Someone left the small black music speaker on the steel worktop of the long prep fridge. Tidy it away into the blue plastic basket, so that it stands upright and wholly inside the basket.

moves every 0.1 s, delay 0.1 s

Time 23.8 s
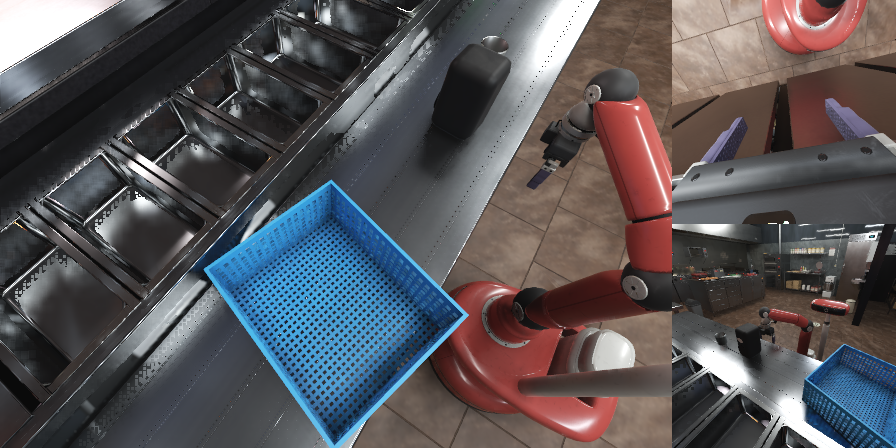C563 R624665370500600500443500418110e643641292

hold
R500498500
R500492500e500492500
R501484500e500483500
R501477501e500478500
R501473501e500478502
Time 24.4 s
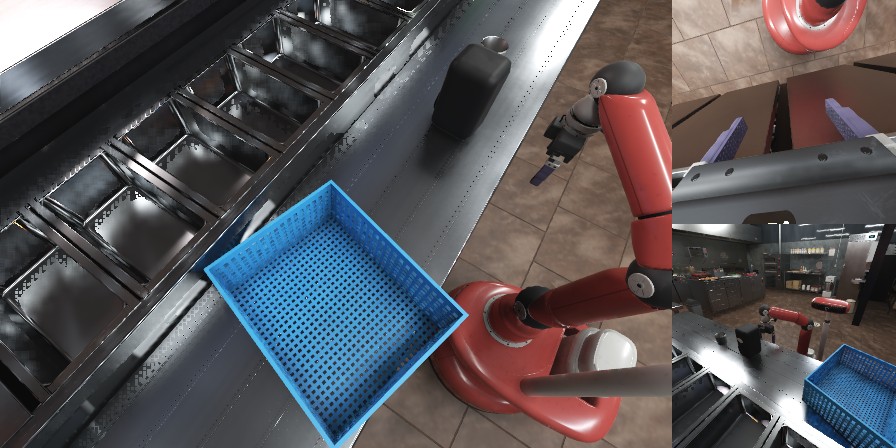C563 R625659370500600500443500418110e643635293

R500474500e500478502
R500478500e500479500
R500480500e500479500
R501479501e500479500
R501478501e500479500
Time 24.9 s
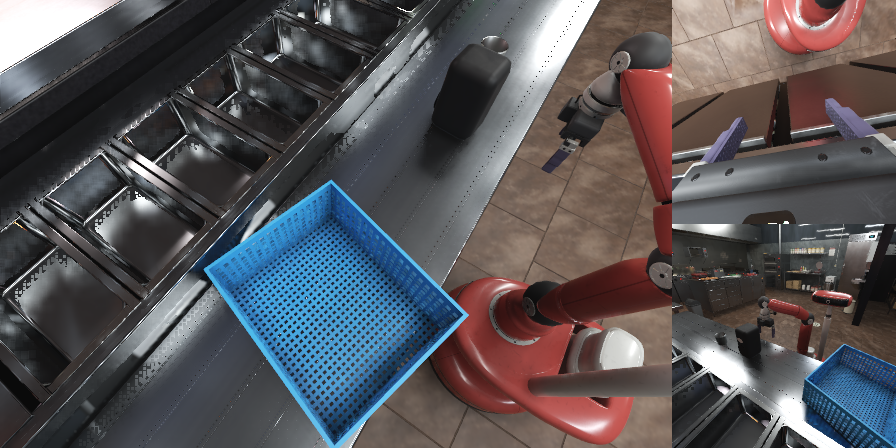C563 R624646370500600500443500418110e643624293

R501479500e500479500
R500481500e500479499
R500486500e500479497
R500493501e500487497
hold
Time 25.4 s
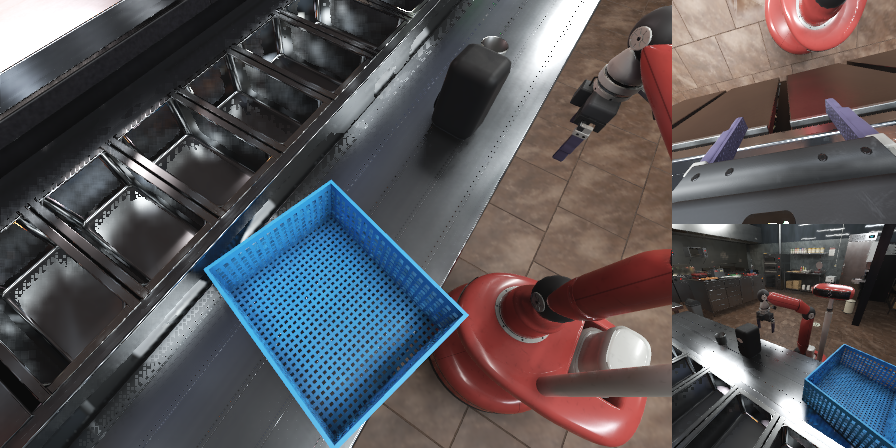C563 R624638370500600500443500418110e643614292

R501499500
hold
hold
hold
hold
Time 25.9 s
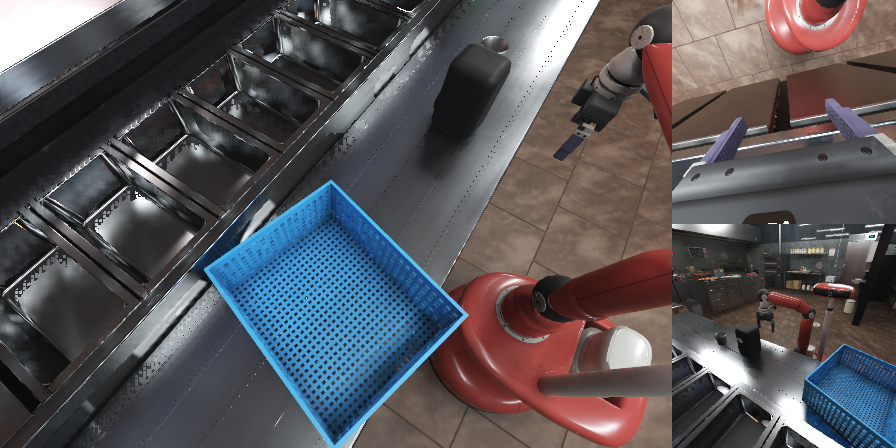C563 R625638370500600500443500418110e643614292

Re506500501
hold
Re508500502
hold
Re509500503
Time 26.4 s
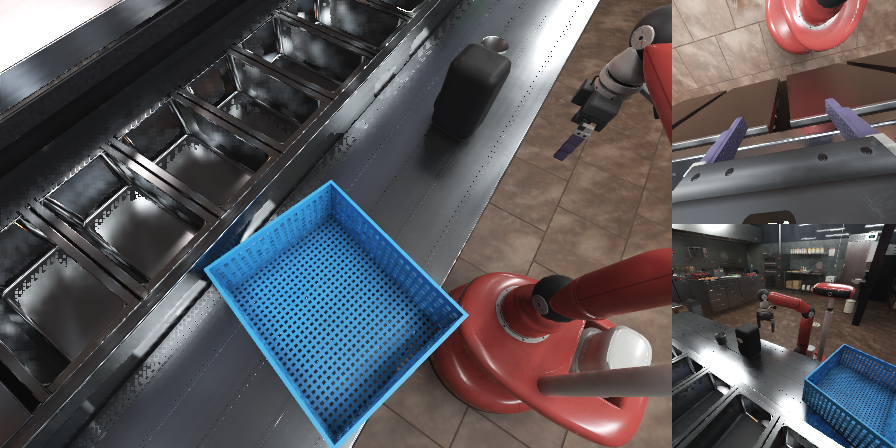C563 R625638370500600500443500418110e646614293

R496495500502501503500
R489489501505501507500
R484484501508501511500
R481482500509501514500e510502489
R480482500510502515500
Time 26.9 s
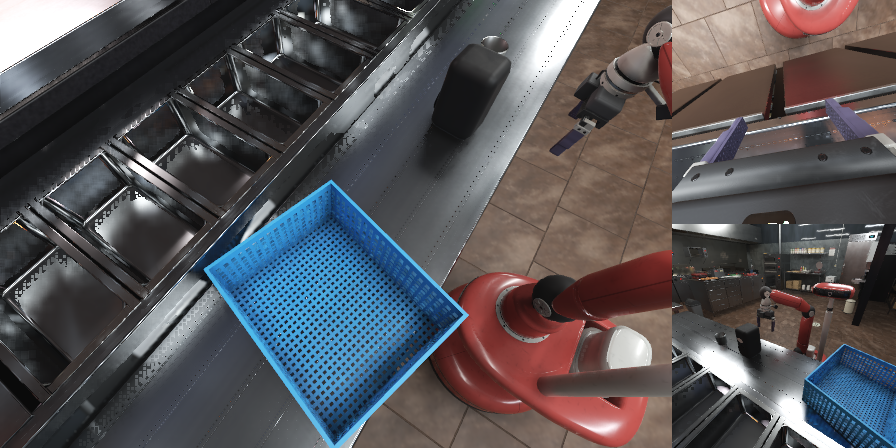C563 R618632370486598510442500419110e649615291

R480483501511502515500
R479484501511502514500
R479484501511502515500
R479485501511502515500
R480484500511501515500
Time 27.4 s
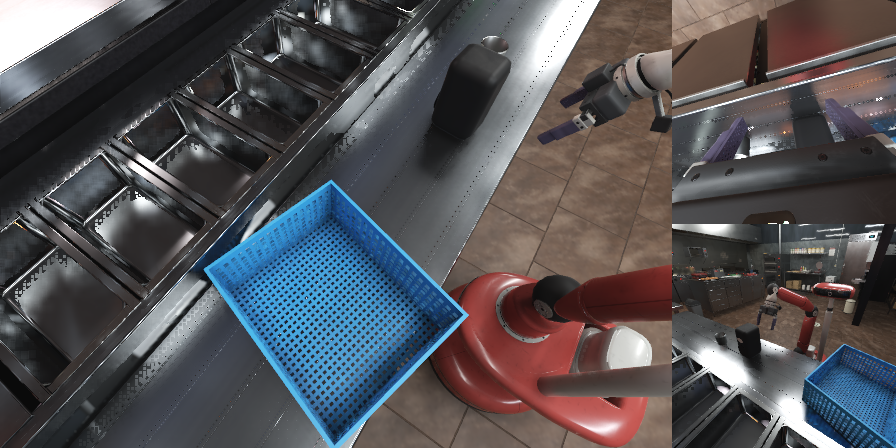C563 R607624370462587530439500421110e654617282

R480483501511501514500
R480483501511502514500
R480482501511502514500
R481482501512502514500
R482483501511502513500
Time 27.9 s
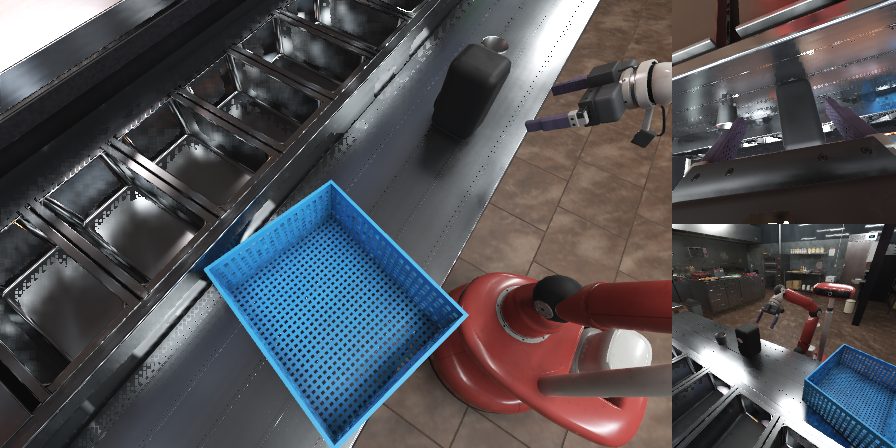C563 R597614370443567547436500423110e659620274

R484484501510501512500
R487487501508501510500
R490490501506501508500
R494493500504501505500
hold
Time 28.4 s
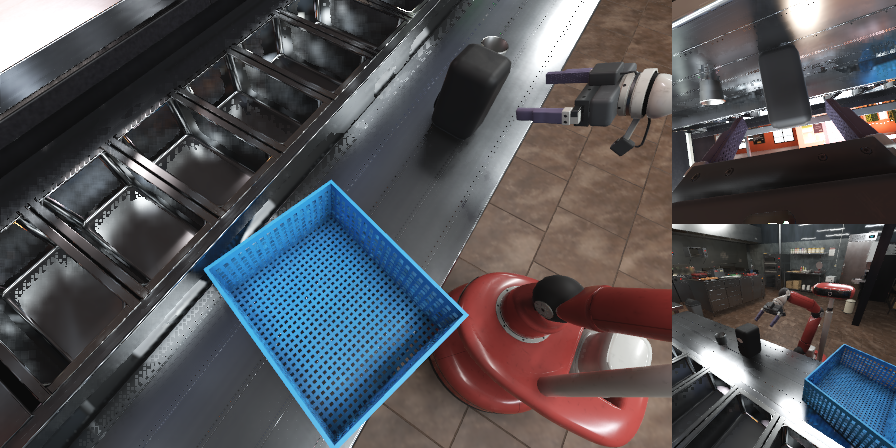C563 R590608370435550556435500424110e662622269

hold
hold
hold
hold
R500500503
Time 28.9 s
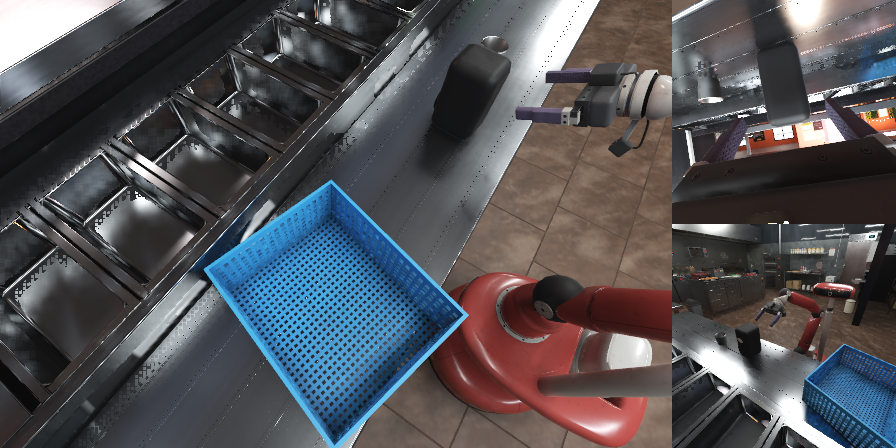C563 R590608370435550557435500424110e662622269

hold
hold
hold
R492503508500499500500
R484506515
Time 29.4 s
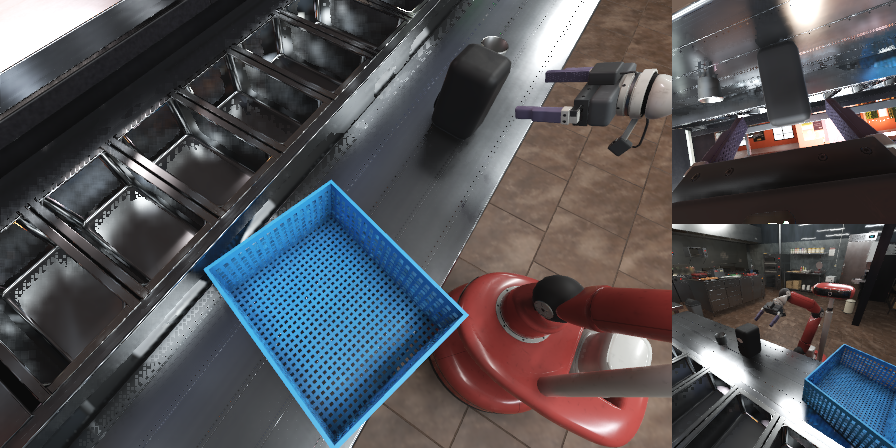C563 R589608371434550557435500424110e661621270

R477509521
R474508523500499500500
R472508524
R473508524
R476506521
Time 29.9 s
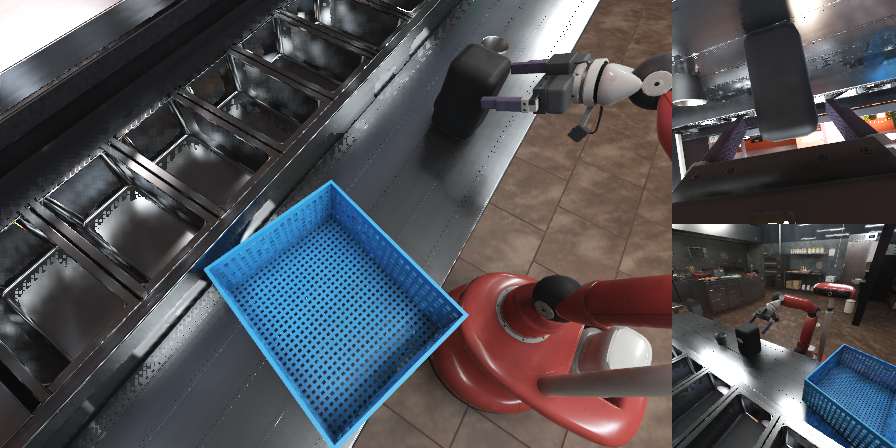C563 R576613383434550555436500423110e655617281

R479504518
R484503514
R489502511
R495501506
R499500502
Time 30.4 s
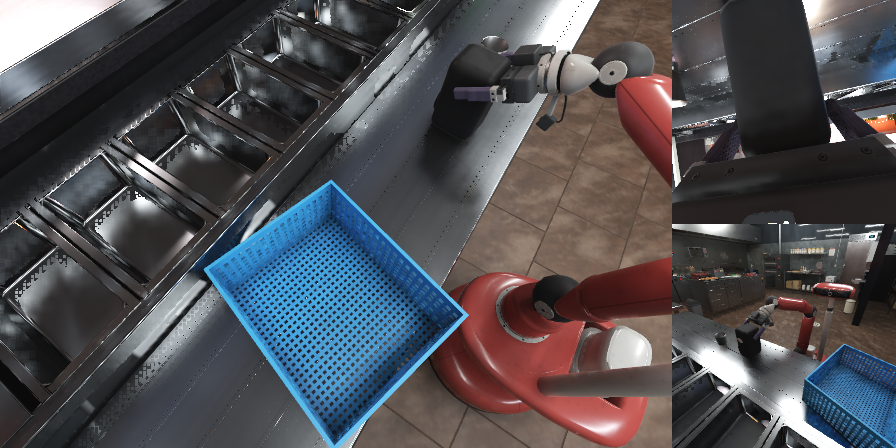C563 R568614389434550555436500423110e651615288

hold
R501499500500500500460
hold
hold
hold
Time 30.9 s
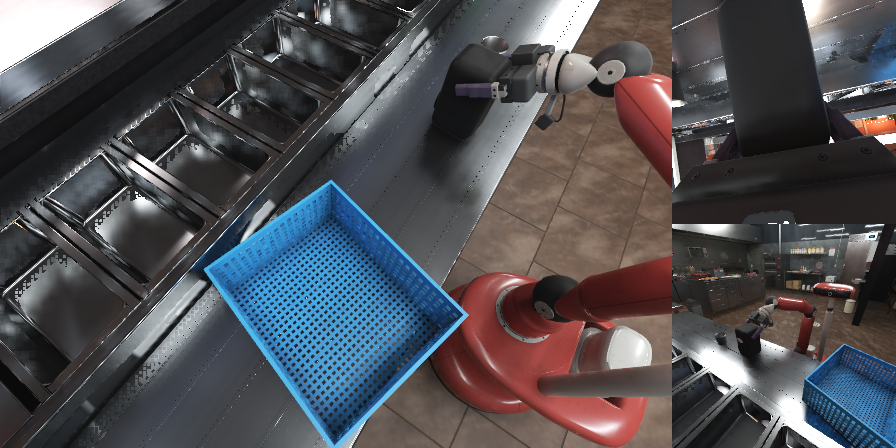C563 R568614389434550555436500423090e651615288

hold
hold
hold
hold
R502500500
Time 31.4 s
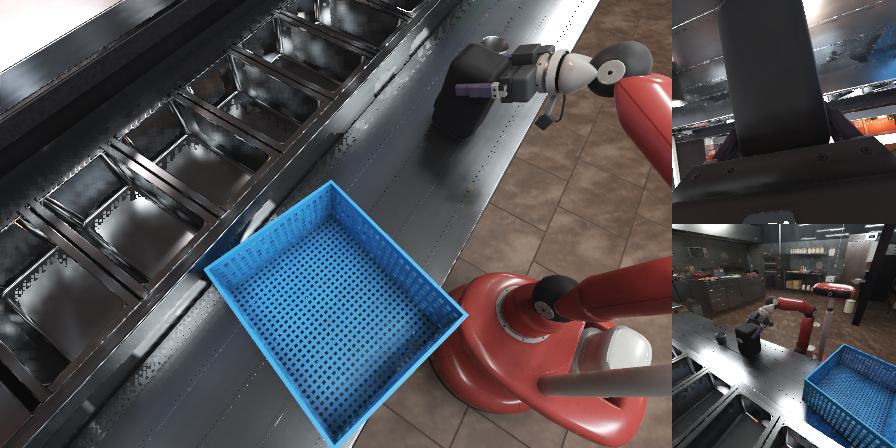C563 R568614389434550555436500423090e651615288

hold
hold
hold
R500492498500499500500
R498484495
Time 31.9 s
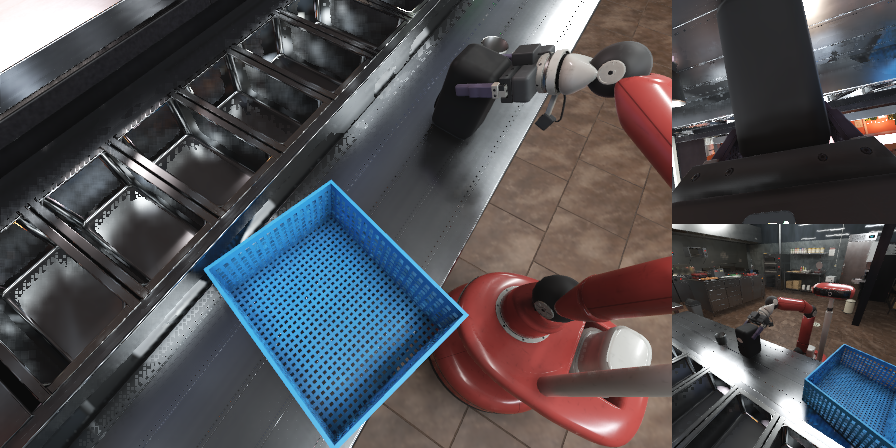C563 R568614389434551555436500423090e651615288

R493475488500497501500
R488470481500495501500
R482468473501492501500
R478468467501491501500
R475470463501490501500
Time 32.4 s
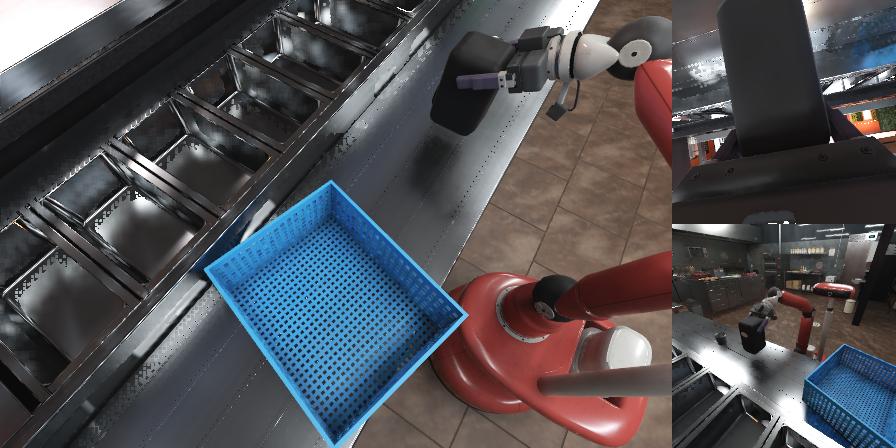C563 R560600378428551548445500417090e649614291

R473473461501490501500
R472476460501489502500
R472477458501489502500
R473478458500489502500
R472480458500489502500
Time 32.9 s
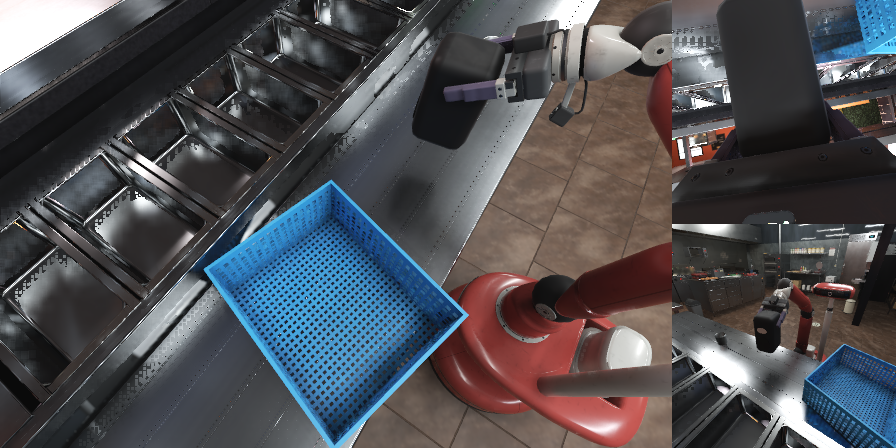C563 R544588356419549533462500408090e645614295

R472482458501489503500
R472483458501490502500
R474484460501490502500
R477487465500491502500
R482490471500492502500
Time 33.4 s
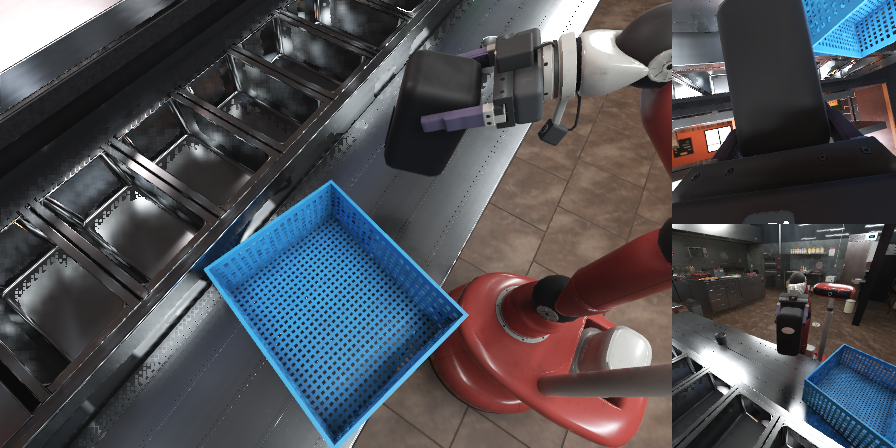C563 R529580335413547518479500402090e638614301

R488492477500494502500
R494494488
hold
hold
hold
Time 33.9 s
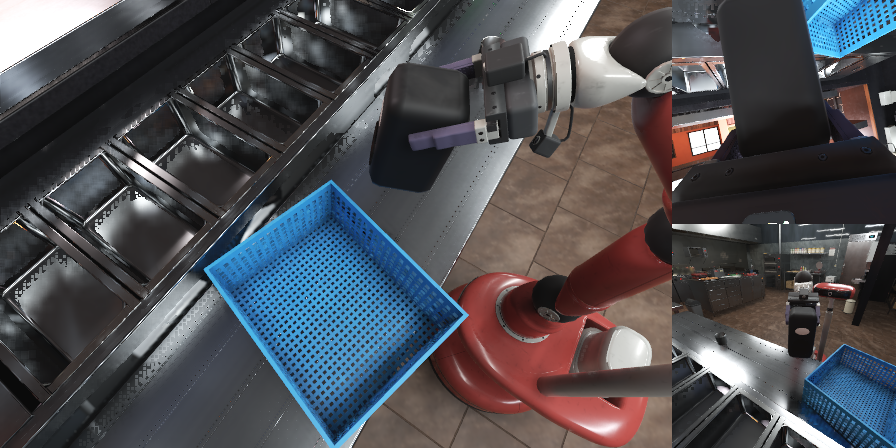C563 R525578328412545514484500401090e636614303

R495496490501497501500
R488494480501495502500
R481493470500492502500
R478492465500491502500
R475494461500489502500
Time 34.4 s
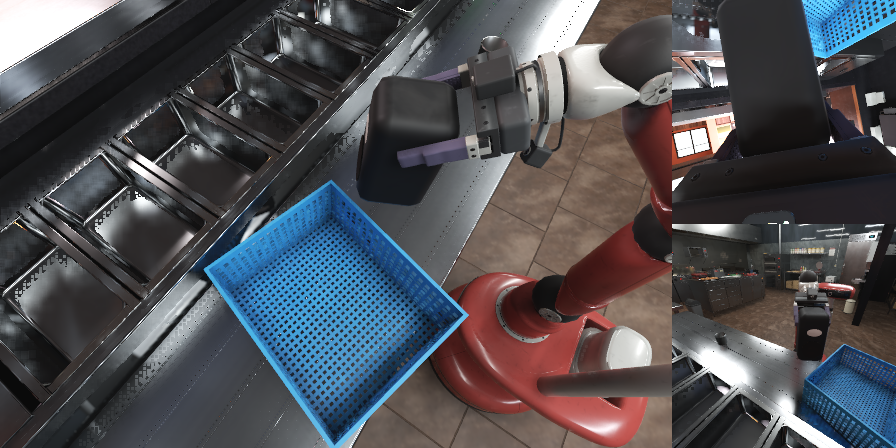C563 R518576317410544505494501400090e629614306

R474496457500488503500
R475500456500487502500
R477506457500487501500
R480518461500486500500
R484528466500486499500e501500504
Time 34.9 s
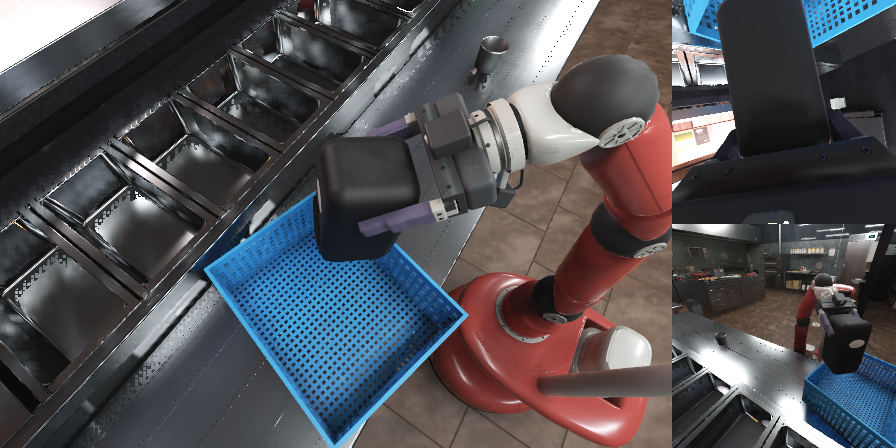C563 R503580295411543484518501402090e618617308

R492537474500487497500e511498504
R498543482501489496500
R502543488502491497500
R504539493502493497500
R504531497501495497500
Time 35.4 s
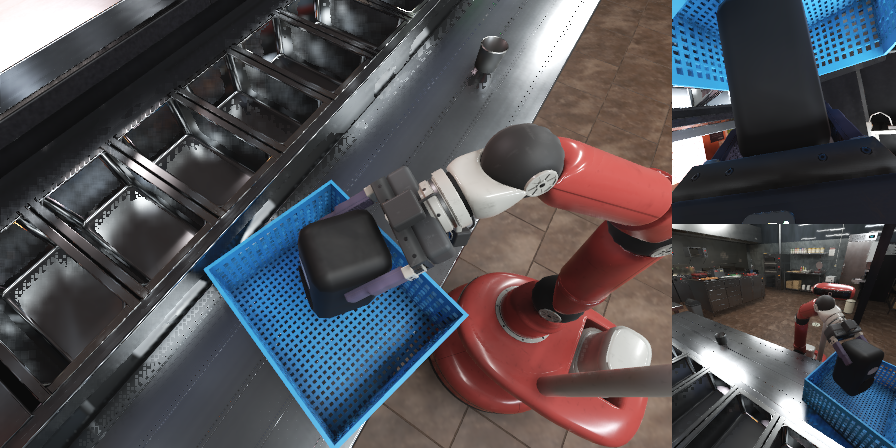C563 R501602285418548469536501407090e626615307

R504524499500497498500
R504517500500498499500
R504513501
R503509500
R502506500501500500500
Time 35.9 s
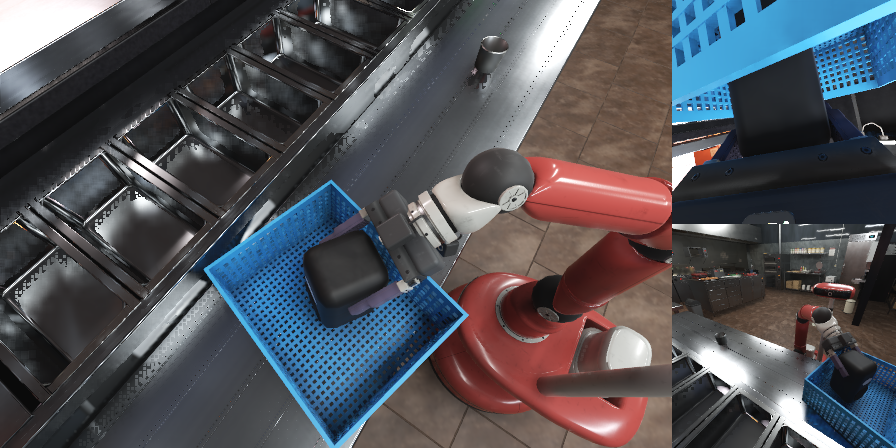C563 R501612284420549466539500408090e630614305

R502503500
R502501501
hold
hold
R501501500500499500500
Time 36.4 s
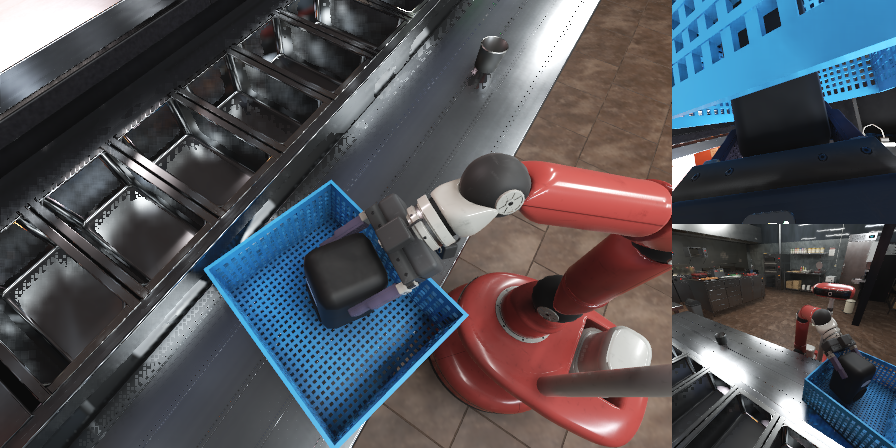C563 R501613284420550466539500408090e630614305

hold
hold
R502498500
hold
hold
